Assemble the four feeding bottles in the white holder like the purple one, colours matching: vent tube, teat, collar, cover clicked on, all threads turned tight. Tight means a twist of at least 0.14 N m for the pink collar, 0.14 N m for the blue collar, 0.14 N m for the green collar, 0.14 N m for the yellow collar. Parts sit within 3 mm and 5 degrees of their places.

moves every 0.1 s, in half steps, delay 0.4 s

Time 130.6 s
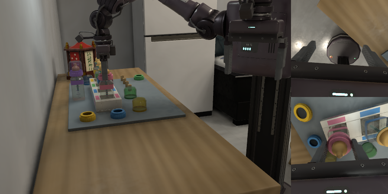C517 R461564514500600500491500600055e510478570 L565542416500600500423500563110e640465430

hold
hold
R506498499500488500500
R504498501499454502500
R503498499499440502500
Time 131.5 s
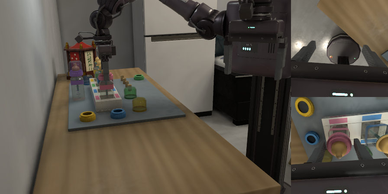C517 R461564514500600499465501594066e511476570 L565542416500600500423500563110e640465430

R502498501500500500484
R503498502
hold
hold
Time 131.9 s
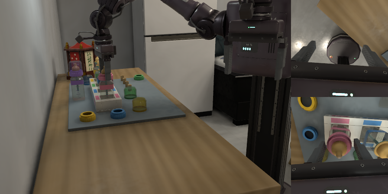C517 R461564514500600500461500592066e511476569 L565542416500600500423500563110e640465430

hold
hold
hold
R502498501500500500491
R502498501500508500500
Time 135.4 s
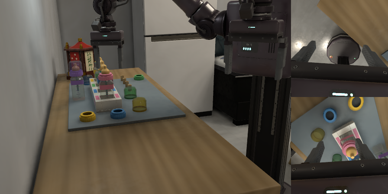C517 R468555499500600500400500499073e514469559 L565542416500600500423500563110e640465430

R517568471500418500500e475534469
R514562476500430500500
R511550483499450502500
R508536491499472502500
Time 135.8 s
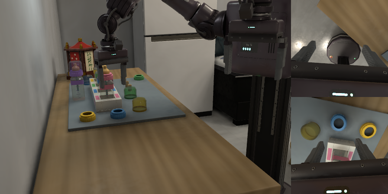C517 R471571492500600500423500437073e508477555 L565542416500600500423500563110e640465430

R505514496499488502500
hold
R502498501
R502498501
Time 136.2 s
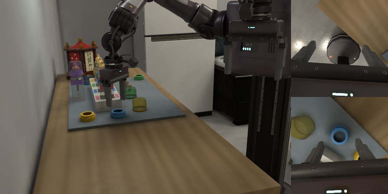C517 R473583488500600500454500411073e505480550 L565542416500600500423500563110e640465430

hold
hold
R504504501
R504516501
R504528501
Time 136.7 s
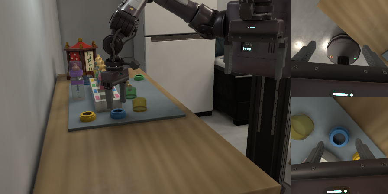C517 R473583488500600500455500411073e505480550 L565542416500600500423500563110e640465430

R503536499
R502532501
R502522501
R504510501
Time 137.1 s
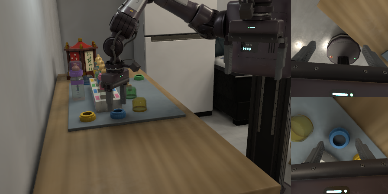C517 R474587488500600500455500411073e504482549 L565542416500600500423500563110e640465430

hold
hold
R502498501
hold
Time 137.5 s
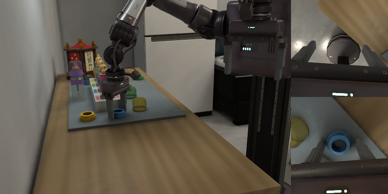C517 R474593488500600500454500411073e503484548 L565542416500600500423500563110e640465430

hold
R502498501501500498479
hold
R504498501500500500500
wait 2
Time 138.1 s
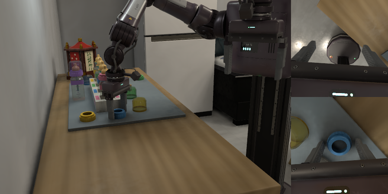C517 R474593488500600500454500411073e503485548 L565542416500600500423500563110e640465430

hold
R502498501500500500493
hold
R502488501
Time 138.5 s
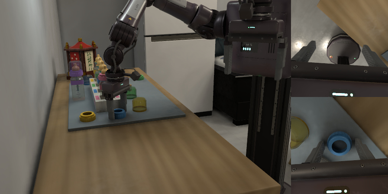C517 R474593488500600500454500411058e503485548 L565542416500600500423500563110e640465430

R503466499
R503444499
R503424499e511480512
R502412504500496500500e511482517
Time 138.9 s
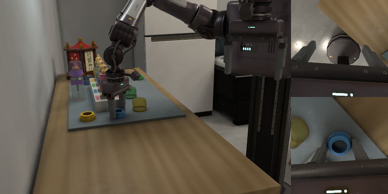C517 R474591488500600500454500411055e503484548 L565542416500600500423500563110e640465430

R498406511500486500500e516474516
R494402520500468500500
R491402535500442500500
R487406544502422501500
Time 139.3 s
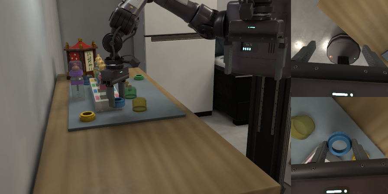C517 R474577488500600500456500410055e506480552 L565542416500600500423500563110e640465430

R484416552502412501500
R480432554500406500500
R480454554500404500500e522480514
R482472555502404501500e513490516
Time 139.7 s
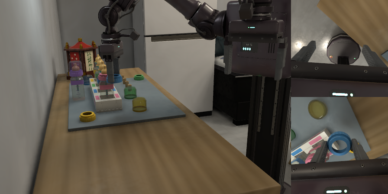C517 R470554496500600500503500400055e513470558 L565542416500600500423500563110e640465430

R482486555502404501500e509496516
R483492554500402500500e506498516
R483498554500402500500e507496514
R483500554500404500500e504500515
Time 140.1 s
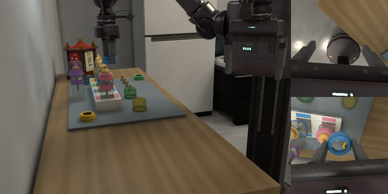C517 R466545508500600500569500427055e519464563 L565542416500600500423500563110e640465430

R485502555500404500500e504502515
R482504555500404500500e502504516
R482506555499404502500e505500511
R483506554499406502500e511492502
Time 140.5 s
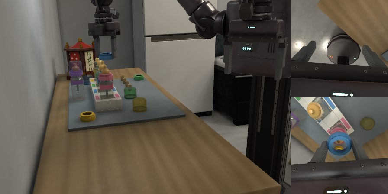C517 R461545520501600500600499492055e521464568 L565542416500600500423500563110e640465430

R485504550502410501500e513488494
R488502543502424501500
R493504529502448501500
R496502517500470500500e509486482
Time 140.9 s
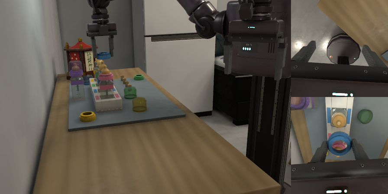C517 R457546531501600499585500553055e523463571 L565542416500600500423500563110e640465430

R500500507500488500500e509488482
R503498502
hold
hold
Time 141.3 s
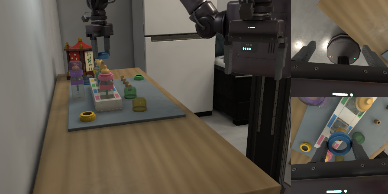C517 R455547538501600500556499583055e526460569 L565542416500600500423500563110e640465430

R503512499
R503528499
R503546499
R503554499
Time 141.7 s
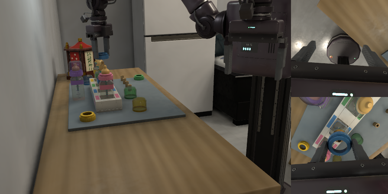C517 R455548538500600500555500584055e527460569 L565542416500600500423500563110e640465430

R504544501499498502500
R504530501
R504518501
R502512501500508500500
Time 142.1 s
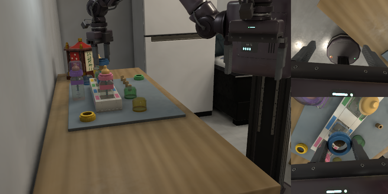C517 R455557538501600500555499584055e523463571 L565542416500600500423500563110e640465430

R502506501501546498500
R502504501501586498500
R503504502500604500500
R503504502500608500500
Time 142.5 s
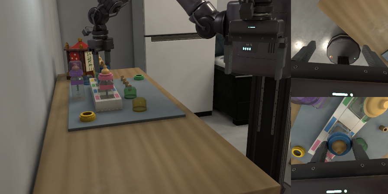C517 R455561538500600500556500583055e522465572 L565542416500600500423500563110e640465430

R502504501500610500500
R502504501500610500500
R503504502500608500500
R502504504500608500500e487520508
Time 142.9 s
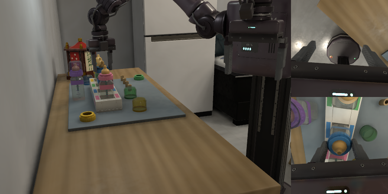C517 R455561538500600500597500526055e519469576 L565542416500600500423500563110e640465430

R502504504500610500500e490512501
R502504501500610500500e494506498
R502504501500608500500e496502495
R503504502500608500500e495504497
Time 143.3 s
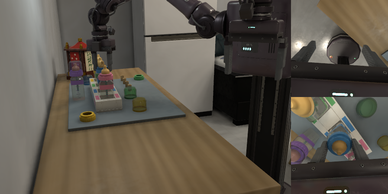C517 R455562538500600500579500439055e516474580 L565542416500600500423500563110e640465430

R503504502500608500500e495502497
R502504501500608500500e493504496
R502504501500608500500e495504497
R503504502500610500500e496502495
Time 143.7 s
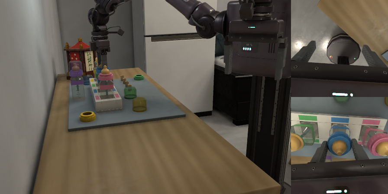C517 R455562538500600500509500400055e516475580 L565542416500600500423500563110e640465430

R502504504500610500500e496506499
R501504503500608500500e495504497
R502504501500608500500e495502497
R502504501500608500500e497502498
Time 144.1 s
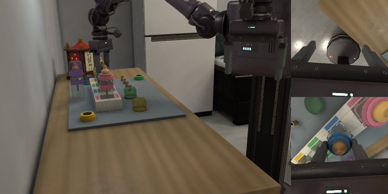C517 R455562538500600500434500425055e516475580 L565542416500600500423500563110e640465430

R502504501500608500500e498502496
R501504503500610500500e497504498
R501504503500610500500e497502498
R502504504500608500500e495504497
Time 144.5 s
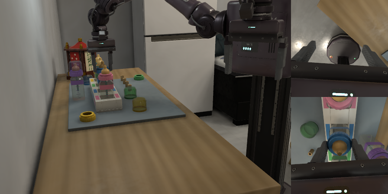C517 R455562538500600500401500487055e516475580 L565542416500600500423500563110e640465430

R503504502500608500500e495504497
R503504502500610500500e496502495
R501504503501608498500e493504496
R501504503501608498500
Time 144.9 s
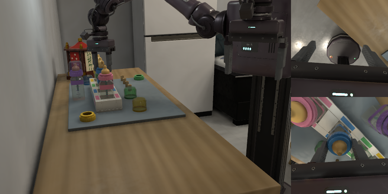C517 R455562538500600500422501563055e516475580 L565542416500600500423500563110e640465430

R503504502500608500500e491514503
R503504502500602500500e496506499
R503504502500564500500
hold
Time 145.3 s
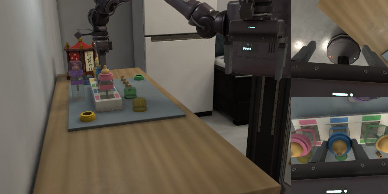C517 R455562538501600500493500600055e515477581 L565542416500600500423500563110e640465430

R503502502500504500500
hold
R502498501500500500500
hold
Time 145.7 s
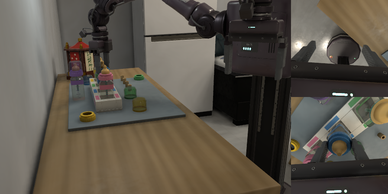C517 R455562538500600500540500592055e515477582 L565542416500600500423500563110e640465430

hold
hold
R504498501499500502511
hold
R503498499500500500500
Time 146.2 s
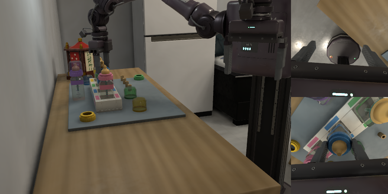C517 R455562538500600500540500592055e515477581 L565542416500600500423500563110e640465430

hold
R502498501500496500500
R503500502500464500500
R503502502500422500500
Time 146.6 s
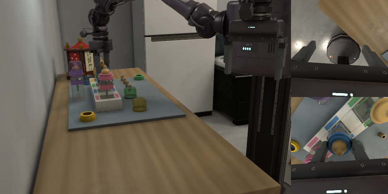C517 R455562538500600500540500592058e515477582 L565542416500600500423500563110e640465430

R503500502500398500500
R503498502500392500500e511472476
R502498501499390502500
R503498499499390502500
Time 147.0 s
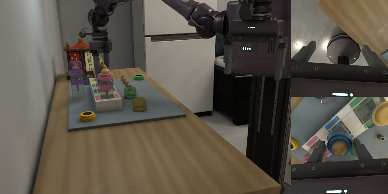C517 R455563538500600500512500599066e515476581 L565542416500600500423500563110e640465430

R504498501500392500500
R503498502500392500500e504488483
R502498501499392502500e499500494
R503498499499390502500e496504499
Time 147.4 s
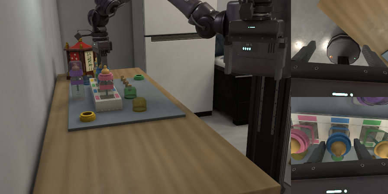C517 R455563538501600500443500582066e518470577 L565542416500600500423500563110e640465430

R503498499499390502500e495502497
R503496499500392500500e497500493
R504496501500392500500e497500493
R503498499499392502500e497500493
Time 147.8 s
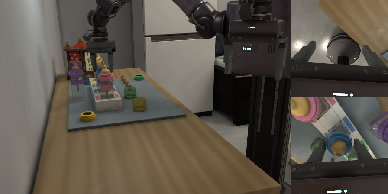C517 R455563538501600500400501502066e519469575 L565542416500600500423500563110e640465430

R502498501499392502500e497500493
R503498502500390500500e496502495
R503498502500390500500e494504498
R503498499499392502500e495502497
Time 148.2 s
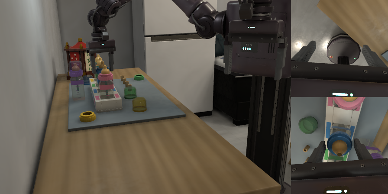C517 R455563538501600500430500428066e519468575 L565542416500600500423500563110e640465430

R503498499499392502500e496500495
R503498499500392500500e496502495
R502498501500390500500e495504497
R502498501499390502500e499500494
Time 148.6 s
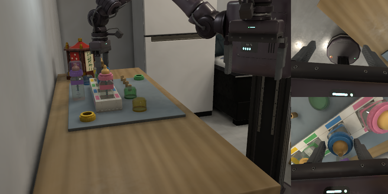C517 R455563538501600500496500400066e519468575 L565542416500600500423500563110e640465430

R503498502499392502500e500498493
R504496501500392500500e496502495
R504496501500392500500e494502494
R503498499500390500500e496500492
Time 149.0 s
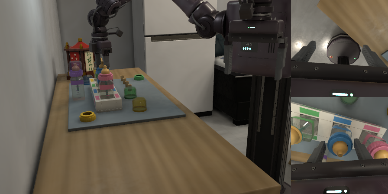C517 R455563538500600500578500438066e519468575 L565542416500600500423500563110e640465430

R503498499500390500500e496502495
R502498501500392500500
R503498502500392500500
R504498501500394500500
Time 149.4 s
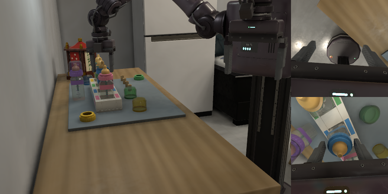C517 R455563538500600500599500516066e519468575 L565542416500600500423500563110e640465430

R504498501499428502500
R502498501499472502500
R502498501
hold
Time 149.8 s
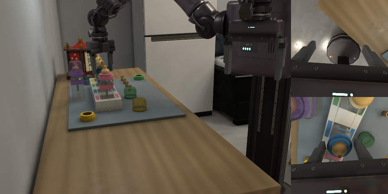C517 R455563538500600501564499577066e522464571 L565542416500600500423500563110e640465430

R503496499500500500485
hold
hold
hold
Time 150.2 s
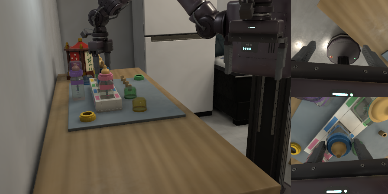C517 R455563538500600500545500589066e522464570 L565542416500600500423500563110e640465430

hold
hold
R504498501500504500500
R504500501500538500500
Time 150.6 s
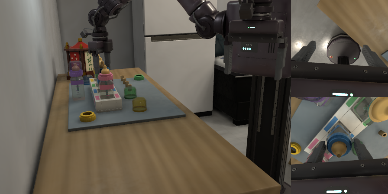C517 R455563538500600500545500589065e522464570 L565542416500600500423500563110e640465430

R503500499500582500493
R502500501500604500504
R502500501500608500500
R503500499500608500500
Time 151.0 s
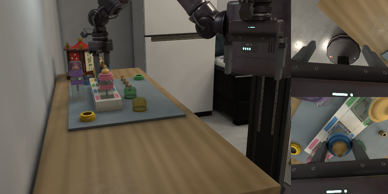C517 R455563538500600500555500583056e522464571 L565542416500600500423500563110e640465430

R503498499500608500500
R503500499500608500500
R503500499500610500500
R503500499500610500500
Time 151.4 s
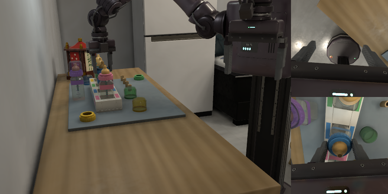C517 R455563538501600500596499528055e519469576 L565542416500600500423500563110e640465430

R502500501500608500500e491516506
R502500501500608500500e497502498
R502500501502610501500e495502497
R502500501502610501500e496500495
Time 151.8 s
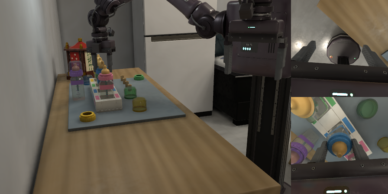C517 R455563538501600500579499439055e516475580 L565542416500600500423500563110e640465430

R502500501500608500500e498500496
R502500501502608501500e498502496
R502500501502610501500e497500493
R502500501500610500500e496502495
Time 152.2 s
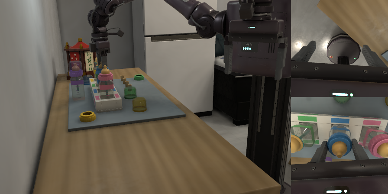C517 R455563538501600500508500400055e515476580 L565542416500600500423500563110e640465430

R503500502500608500500e496500495
R503500502500608500500e496502495
R503500502501610498500e496504495
R503498502501610498500e496500492
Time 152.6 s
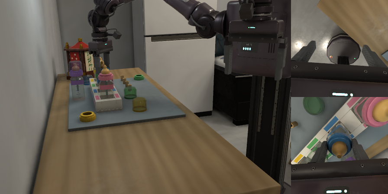C517 R455563538501600500432500427055e515476580 L565542416500600500423500563110e640465430

R503498502503610499500e494502494
R504500501503608499500e496500492
R504498501500608500500e497500493
R503498502500610500500e496500495
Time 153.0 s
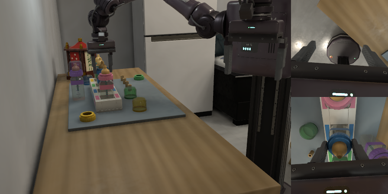C517 R455563538500600499400500501055e516476581 L565542416500600500423500563110e640465430

R503498502501610498500e496500492
R504498501501608498500e494504494
R504498501500608500500e496502495
R504498501500610500500e495504497
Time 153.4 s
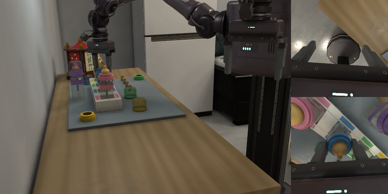C517 R455564538500600500425500567055e515476581 L565542416500600500423500563110e640465430

R504498501500606500500
R503498499500572500500
R503498499500528500500
R504498501500506500500
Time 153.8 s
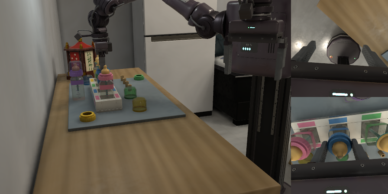C517 R455564538500600500499500600055e515477581 L565542416500600500423500563110e640465430

hold
R504498501500500500511
hold
hold
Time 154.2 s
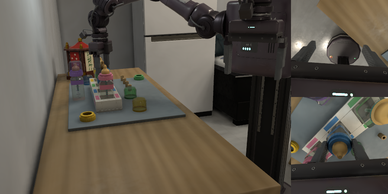C517 R455564538500600500540500592055e514479582 L565542416500600500423500563110e640465430

hold
hold
R502498501
R502498501500498500500
R502496501500472500500
